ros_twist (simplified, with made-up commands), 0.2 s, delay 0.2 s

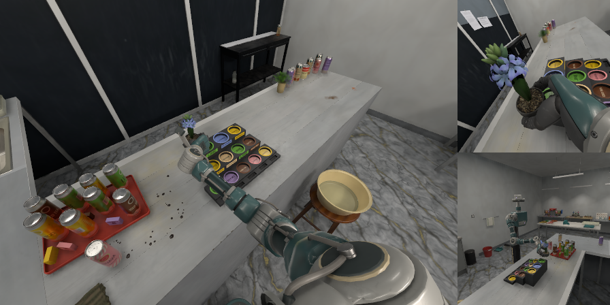R 729 -173 175, 83 19 -53, 23 -97 0, 63, tips 16 8 124, 23 87 126, 6 85 125, -10 43 56, -22 42 51. Base. Head -28 46. Camera 126 -41 719, 61 -32 -72, -47 -88 0

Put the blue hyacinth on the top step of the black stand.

twist: {linear: {x: 0.028, y: -0.203, z: -0.010}, angular: {x: -0.02, y: 0.02, z: -0.70}}
gripper: {position: 0.049}
thumb: {thumb_x: 0.000, thumb_y: 0.000, thumb_z: 0.000}
index: {index_x: 0.000, index_y: 0.000, index_z: 0.000}
middle: {middle_x: 0.000, middle_y: 0.000, middle_z: 0.000}
ring: {ring_x: 0.000, ring_y: 0.000, ring_z: 0.000}
little: {little_x: 0.000, little_y: 0.000, little_z: 0.000}
cmd_vel: {linear: {x: 0.000, y: 0.000}, angular: {z: 0.00}}
head: {pan: 0.00, tilt: 0.00}
